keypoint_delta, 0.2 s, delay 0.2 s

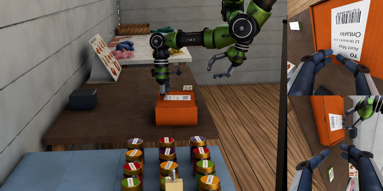R 290 373 1661, -80 59 9, -58 -81 7, 26, tips 0 -22 146, 12 21 147, -12 21 146. L 70 447 1620, 10 87 49, -17 50 -85, 8, tips 0 11 144, 12 -14 147, -12 -14 147. Base. Camera 1326, -1 27 96, 100 5 0

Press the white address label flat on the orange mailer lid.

R499500501503504499498497500t500500500i500500500m500500500 L500497501498510483505490518t500519503i500492500m500492500 B500500500
